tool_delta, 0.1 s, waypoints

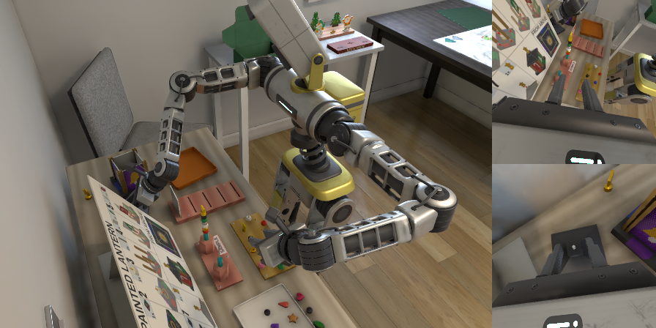R -401 947 927, -71 70 -6, -8 0 100, 44. L 25 741 620, -48 58 66, 81 0 59, 32. Base. Camera 1003, -1 64 77, 100 1 0

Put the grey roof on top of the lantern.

R500500500500500500460 L500500501499501501500 B500500500
